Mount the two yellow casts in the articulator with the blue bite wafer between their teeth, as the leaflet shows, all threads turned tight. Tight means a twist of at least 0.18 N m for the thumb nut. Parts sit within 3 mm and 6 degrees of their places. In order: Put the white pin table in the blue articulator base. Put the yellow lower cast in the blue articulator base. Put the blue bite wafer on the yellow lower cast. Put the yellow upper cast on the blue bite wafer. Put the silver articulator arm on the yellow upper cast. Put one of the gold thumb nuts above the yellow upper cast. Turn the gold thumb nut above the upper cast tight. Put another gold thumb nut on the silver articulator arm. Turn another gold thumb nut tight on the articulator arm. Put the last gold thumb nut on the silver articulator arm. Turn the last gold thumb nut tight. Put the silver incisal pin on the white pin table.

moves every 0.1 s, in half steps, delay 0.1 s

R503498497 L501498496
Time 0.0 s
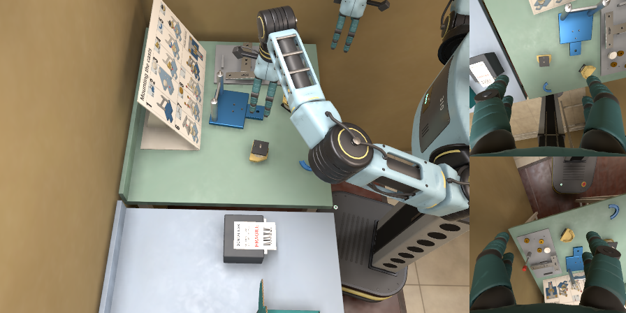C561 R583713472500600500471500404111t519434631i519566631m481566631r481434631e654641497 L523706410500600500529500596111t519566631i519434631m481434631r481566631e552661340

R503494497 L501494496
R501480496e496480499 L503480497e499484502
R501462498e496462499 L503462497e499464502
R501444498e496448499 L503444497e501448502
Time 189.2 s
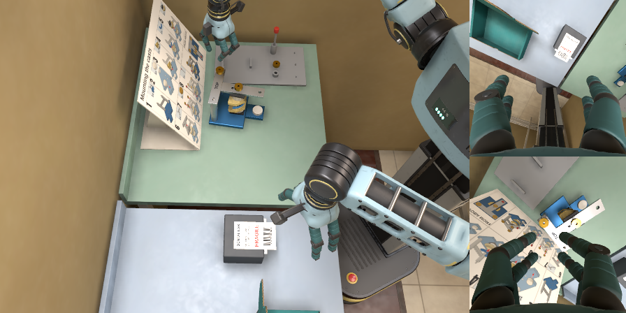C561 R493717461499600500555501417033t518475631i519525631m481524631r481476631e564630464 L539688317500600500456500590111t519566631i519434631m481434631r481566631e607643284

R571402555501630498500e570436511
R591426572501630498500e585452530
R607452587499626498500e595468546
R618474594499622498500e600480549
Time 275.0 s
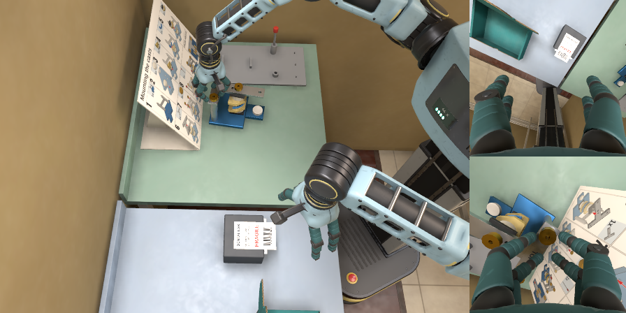C561 R486748441500600500409500458033t518475631i519524631m481517629r481482630e547645444 L539688317500600500456500590111t519566631i519434631m481434631r481566631e607643284

Rm500506501r500494501
Rm500504501
hold
hold
R504498499500502500500t500505500i500495500m500496500r500504500
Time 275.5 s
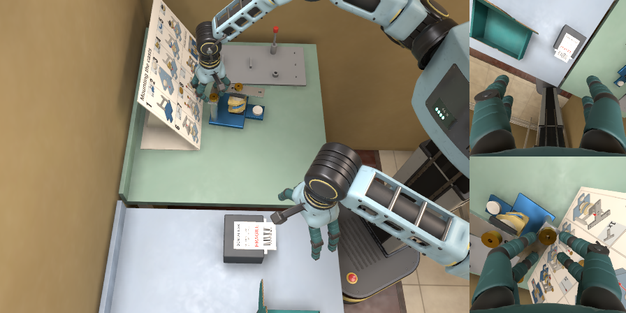C561 R486748441500600500410500457032t518476631i519524631m481523631r481477631e547645444 L539688317500600500456500590111t519566631i519434631m481434631r481566631e607643284

R506498502500506500500
R506498502500516500500i500495500
R508498500500524500500t500505500i500495500m500496500r500504501e500502500
R508498500500522500500t500505500i500499499m500496500
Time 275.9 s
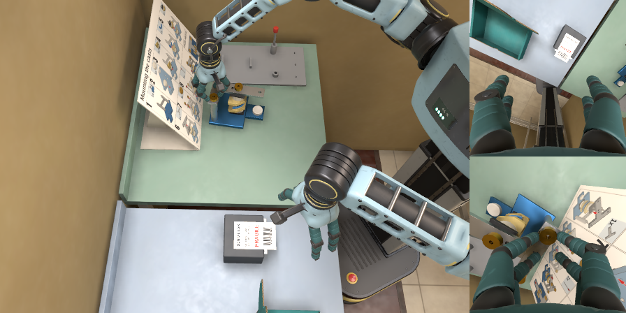C561 R486748441500600500407500464023t518481631i519520631m481519631r481481631e547645444 L539688317500600500456500590111t519566631i519434631m481434631r481566631e607643284

R506498500500514500500t500499500r500504501
Rt500502499i500495498r500502499
Rt500506498i500488497m500493498r500508497
R502496499502502501500t500511496i500483494m500488495r500513494
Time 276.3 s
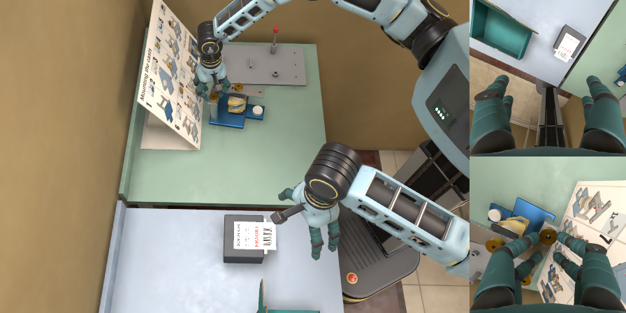C561 R486748442500600500405500470021t518482631i519519631m481515630r481485631e547645445 L539688317500600500456500590111t519566631i519434631m481434631r481566631e607643284

R504496499t500511496i500482494m500487494r500513494
Rt500512496i500482494m500490496r500510496
R504496499499500502500r500505498
hold
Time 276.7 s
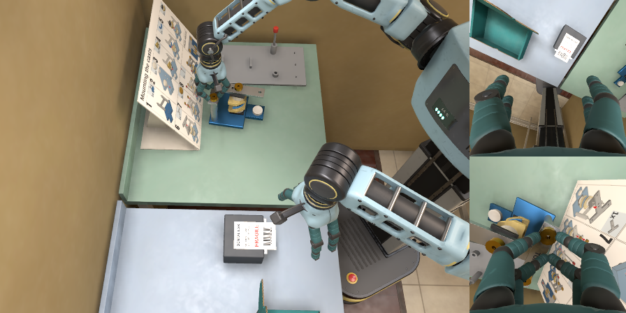C561 R486748442500600500404500471019t518483631i519519631m481507627r481494627e547645444 L538688317500600500456500590111t519566631i519434631m481434631r481566631e607643284

Rm500496498
Rt500508497i500486495m500497498r500503498
R502498499500498500500t500503499i500495498m500499499r500501499
R502498499500494500500t500499500i500501500m500501500r500499500
R502496499500488500500t500497500i500503500m500503500r500497500
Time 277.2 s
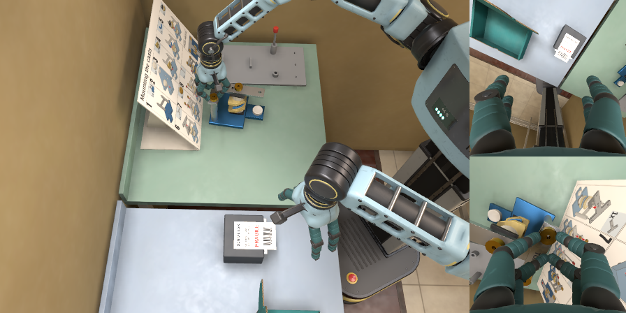C561 R486748442500600500405500470020t518482631i519519631m481507627r481493627e547645444 L539688317500600500456500590111t519566631i519434631m481434631r481566631e608643284

R501496498500484500500t500495500i500505500m500505501r500495501
R501498498500482500500t500493500i500506500m500511503r500489503
R501498498500482500500t500496500i500504500m500512503r500488503
Ri500501500m500511503r500489503
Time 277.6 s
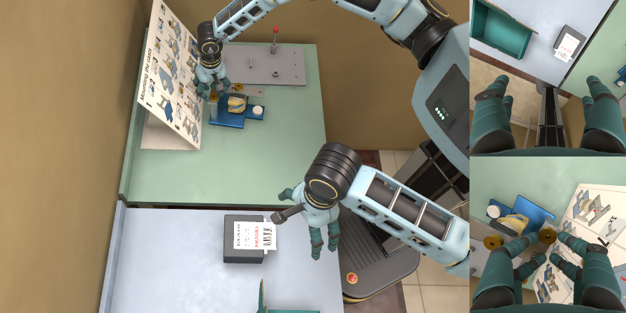C561 R486748441500600500407500463029t518478631i519523631m481511628r481489628e547645445 L539688317500600500456500590111t519566631i519434631m481434631r481566631e607643284

R502498499500494500500i500499500m500508502r500492502
hold
hold
hold
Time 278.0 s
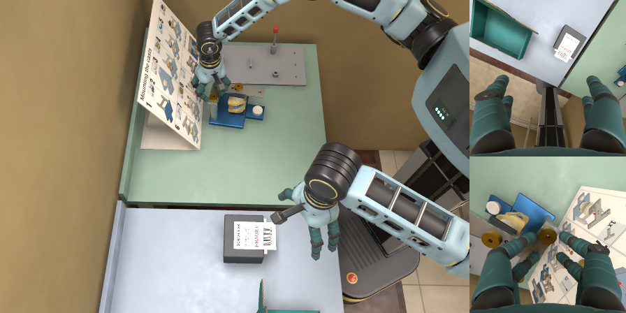C561 R486748441500600500409500458032t518476631i519524631m481523631r481477631e547646445 L539688317500600500456500590111t519566631i519434631m481434631r481566631e607643284

Rr500499500
Rt500510500i500494500m500495500r500505500
R504498499500504500500
R506498500500512500500t500505500m500495500
R506496500500522500500t500499500m500495500r500505500
R506498500500522500500t500503499i500496499m500498499r500502499
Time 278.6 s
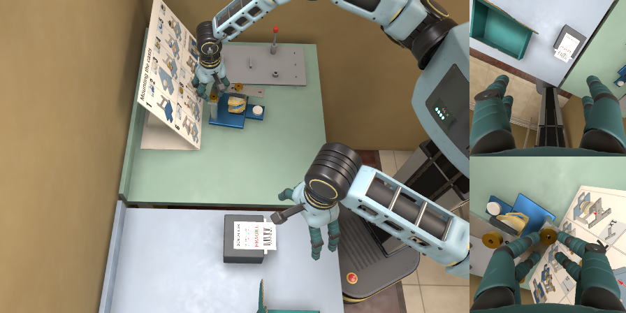C561 R486748441500600500408500460022t518482631i519521632m481519631r481481631e547646445 L539688317500600500456500590111t519566631i519434631m481434631r481566631e607643284

Rt500508498i500490497m500492498r500507498
Rt500512496i500485494m500487495r500512495
Rt500513495i500483493m500486494r500513494
Ri500482493m500489495r500511495
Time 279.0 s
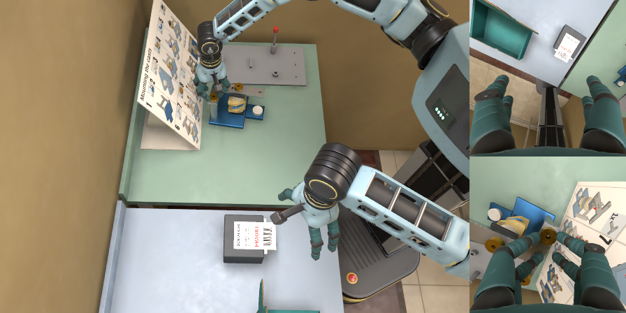C561 R486748442500600500405500469020t518483631i519519631m481512629r481487629e547645445 L539688317500600500456500590111t519566631i519434631m481434631r481566631e607643284

R502496499m500495498r500506498
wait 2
Rt500506498i500491497m500498499r500502499
R502496499500496500500t500501500i500501500m500500499r500500499
R501496498500490500500t500498500i500502500m500502500r500497500
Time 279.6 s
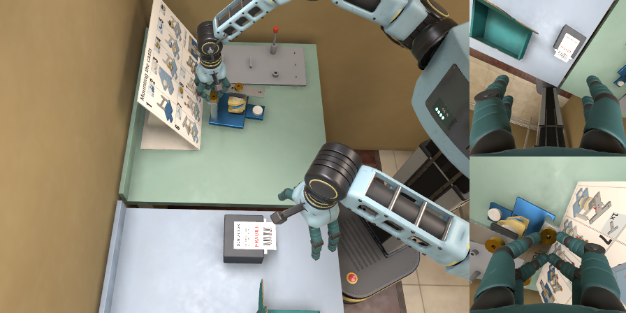C561 R486748442500600500405500469020t518483631i519519631m481507627r481493627e547645444 L539688317500600500456500590111t519566631i519434631m481434631r481566631e607643284

R501496498500484500500t500496500i500504500m500504500r500496500
R501498498499480502500t500494500i500506500m500510502r500491502
R501498498499480502500t500494500i500504500m500512503r500489503
R502498499500486500500t500497500i500501500m500511503r500489503
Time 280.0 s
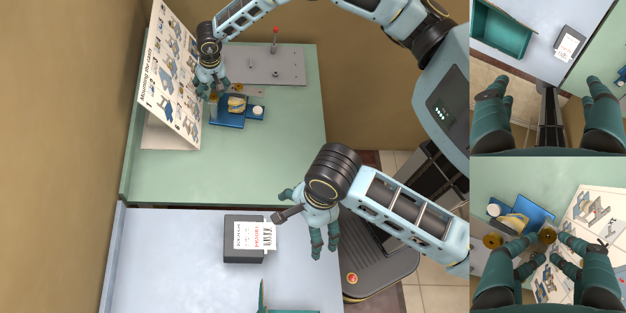C561 R486748441500600500409500458031t518477631i519525631m481514629r481486628e547645445 L538688317500600500456500590111t519566631i519434631m481434631r481566631e607643284

R502498499m500508502r500491502
Rm500506502r500494502
Rm500504501r500496501
hold
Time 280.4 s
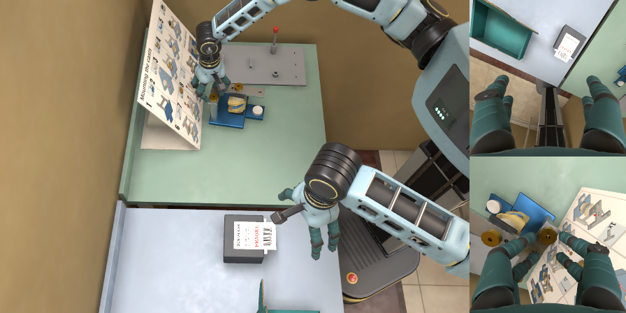C561 R486748441500600500410500456032t518476631i519524631m481522631r481478630e547646445 L539688317500600500456500590111t519566631i519434631m481434631r481566631e607643284

hold
R504496499499502502500t500505500i500495500m500495500r500504500
R504496499501508502500m500495500
R506496500502516501500t500505500i500495500m500495500
R508498500500524500500t500505500i500495500m500495500r500504500
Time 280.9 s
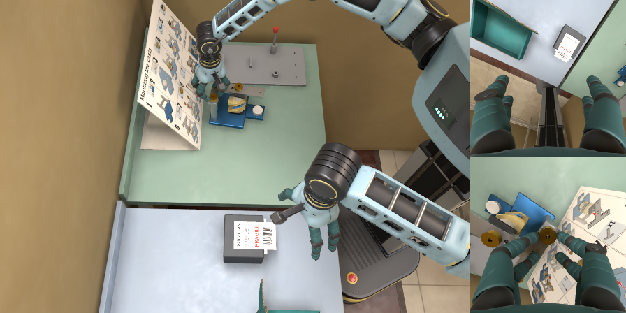C561 R486748441499600500409499458024t518480631i519521631m481520631r481480631e547645445 L539688317500600500456500590111t519566631i519434631m481434631r481566631e607643284

R508498500500522500500t500503500i500499500m500495500r500504500
R506498500500516500500t501500500r500504500
Rt500503499i500494498m500497499r500503499
Rt500507497i500487495m500492496r500508497
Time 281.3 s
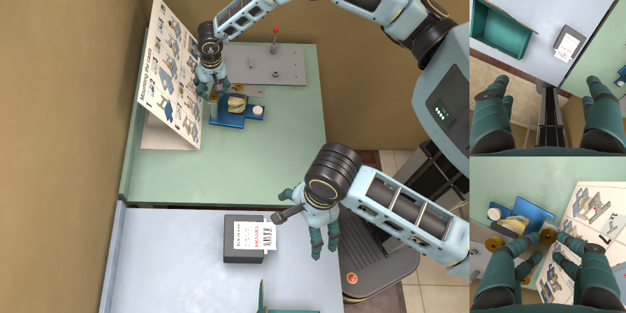C561 R486748442500600500405500469023t519481631i519520632m481515631r481484631e547645444 L539688317500600500456500590111t519566631i519434631m481434631r481566631e607643284

Rt500511496i500482493m500487494r500513495
Rt500511496i500482493m500487494r500512495
Rt500511496
Rm500495498
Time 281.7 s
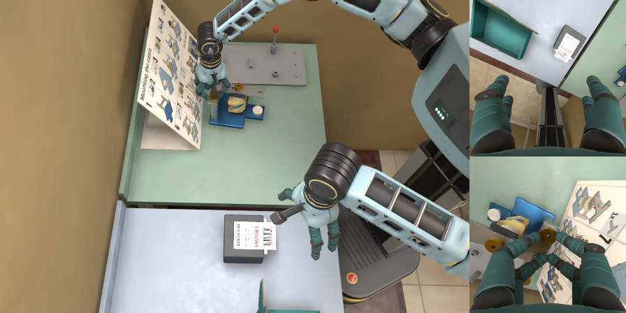C561 R486748442500600500405500469019t518483631i519518631m481506627r481493627e547645444 L538688317500600500456500590111t519566631i519434631m481434631r481566631e607643284

hold
Rt500508498i500487496m500497499r500503499
R502496499500498500500t500503500i500495499m500499500r500501500
R502496499500496500500t500499500i500501500m500501500r500499500
R502498499500488500500t500497500i500503500m500503500r500497500
R501498498500484500500t500495499i500505499m500505500r500495500
R501498498500480500500t500494500i500506500m500512502r500489502
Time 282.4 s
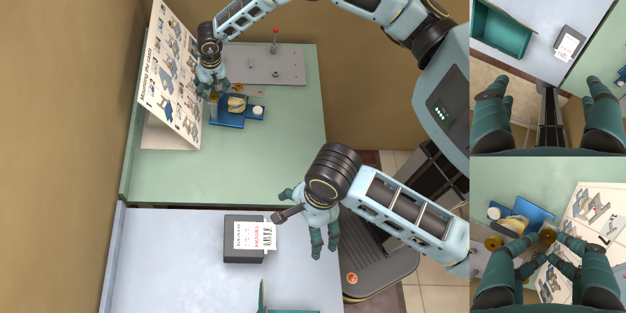C561 R486748441500600500406500466024t518480631i519521631m481507627r481491628e547645444 L539688317500600500456500590111t519566631i519434631m481434631r481566631e607643284

R502498499500482500500t500497500i500503500m500513503r500488503
R502498499i500501500m500512503r500490503
R502498499500494500500r500493502
Rm500505501
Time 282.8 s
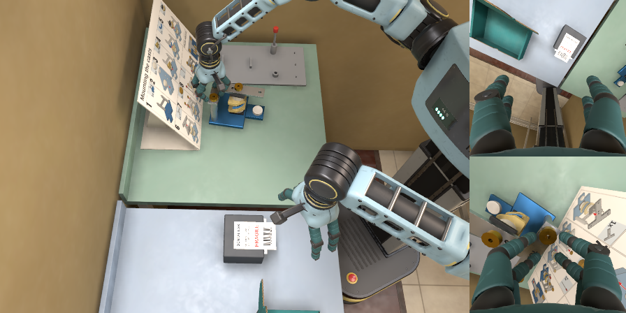C561 R486748441500600500410500457032t518476631i519524631m481521630r481479631e547646445 L539688317500600500456500590111t519566631i519434631m481434631r481566631e607643284

Rm500503501
Rr500498500
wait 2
R504498499499502502500t500505500i500490500m500495500r500505500
R506498500499508502500r500505500
R508498500500516500500t500505500i500496500m500495500
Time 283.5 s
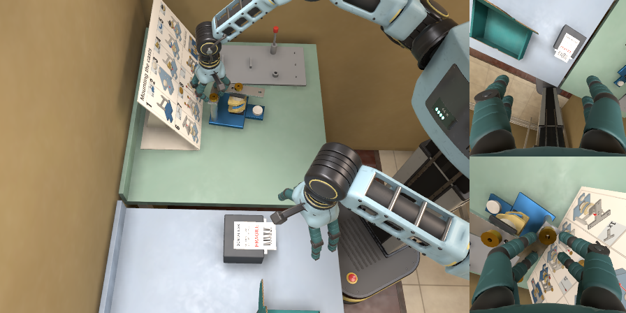C561 R486748441500600500410500457029t518477631i519523631m481523631r481477631e547646445 L539688317500600500456500590111t519566631i519434631m481434631r481566631e607643284

R508498500500524500500t500505500i500501500m500495500r500505500
R508498500500522500500t500499500m500495500r500504500
R506496500500514500500t500501500i500498499m500499500r500501500
R504496499500506500500t500504498i500490497m500495498r500505498
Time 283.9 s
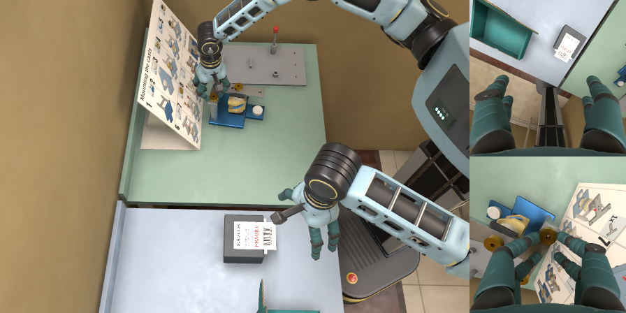C561 R486748442500600500405500468023t518481631i519521631m481516631r481483631e547645444 L539688317500600500456500590111t519566631i519434631m481434631r481566631e607643284

Rt500509497i500484495m500490496r500510496
Rt500511496i500481493m500486494r500514494
hold
Rt500511496r500507497
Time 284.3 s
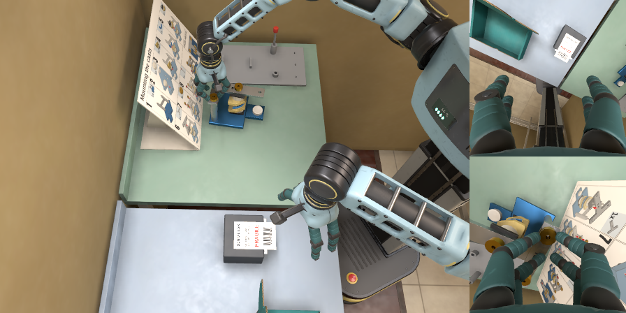C561 R486748442500600500405500470019t518483631i519519631m481507627r481493627e547645444 L538688317500600500456500590111t519566631i519434631m481434631r481566631e608643284

hold
hold
R502496499500498500500t500505498i500491497m500498499r500502499
R502496499500496500500t500499500i500499500m500499500r500499500
R502496499500490500500t500498500i500502500m500502500r500498500
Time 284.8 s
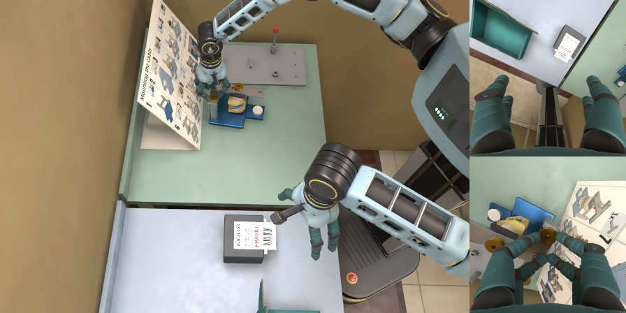C561 R486748441500600500405500469021t518482630i519519631m481506627r481493627e547645444 L538688317500600500456500590111t519566631i519434631m481434631r481566631e608643284

R501498498500484500500t500496500i500504500m500504500r500496500
R501498498500480500500t500495500i500506500m500510502r500491502
R501498498500480500500t500495500m500512503r500489503
Rt500498500i500502500m500512503r500489503
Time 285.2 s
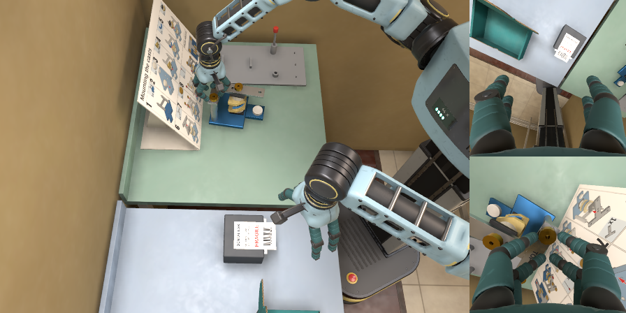C561 R486748441500600500408500461029t518478631i519523631m481512628r481488628e547645444 L539688317500600500456500590111t519566631i519434631m481434631r481566631e607643284

Rm500509503r500491503
Ri500499500
Rm500504501
hold
Rr500499500
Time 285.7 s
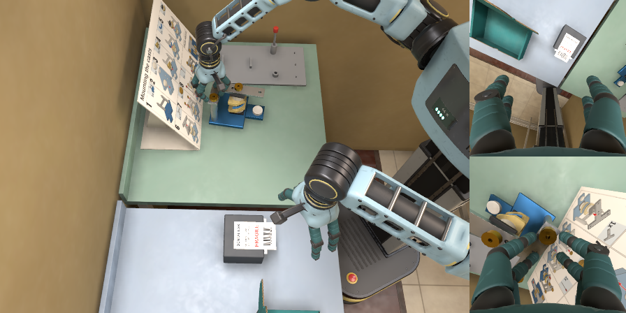C561 R486748441500600500410500457031t518476631i519524631m481523631r481477631e547646445 L539688317500600500456500590111t519566631i519434631m481434631r481566631e607643284

Rr500499500
Rt500505501i500495500m500495500r500505500
R504498499499502502500t500509501
R504498499499506502500t500504500i500495500m500495500
R506498500500516500500t500503500i500495500m500495500r500505500
R508498500500524500500t500503499i500498500m500499500r500501500
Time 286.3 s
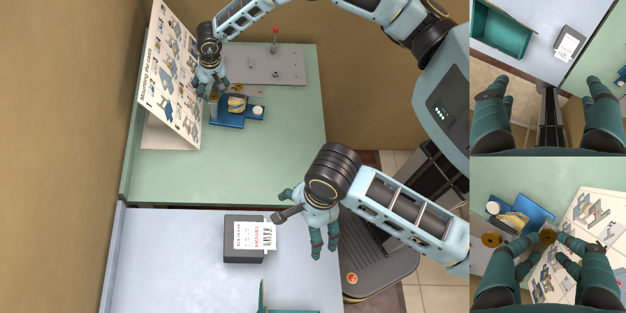C561 R486748441500600500409499458023t518481632i519521631m481519631r481481631e547645445 L539688317500600500456500590111t519566631i519434631m481434631r481566631e607643284

R506498500502522501500t500507498i500492498m500494498r500506498
R506498500502514501500t500511496i500487494m500489495r500511495
Rt500512496i500482493m500485494r500515494
hold
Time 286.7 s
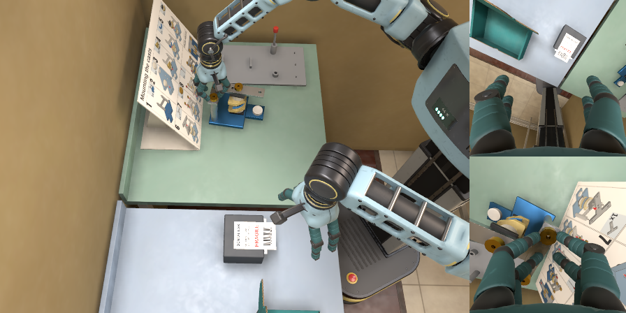C561 R486748441500600500405500469020t518483631i519519631m481512629r481489629e547645444 L539688317500600500456500590111t519566631i519434631m481434631r481566631e607643284

Rt500512496
Rm500496499
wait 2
Rt500506498i500491497m500498499r500502499
R502496499500496500500t501500500i500501500m500500499r500500499
R501496498500490500500t500498500i500502500m500502500r500498500
